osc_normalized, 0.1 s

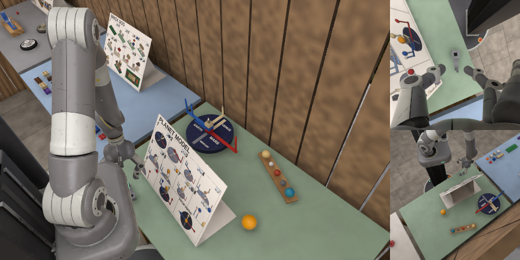R 140 293 875, -8 -22 -97, -99 10 6, 42, tips 0 -34 175, 30 125 157, 0 31 178, -30 124 157. Base. Camera 267 -456 1881, 15 65 -75, 94 -32 -9

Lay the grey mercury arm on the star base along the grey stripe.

[-0.018, -0.041, -0.069, -0.006, -0.001, 0.051, 0.45, 0.000, 0.000, 0.000, 0.000, 0.000, 0.000, 0.000, 0.000, 0.000, 0.000, 0.000, 0.000, 0.000, 0.000, 0.000]
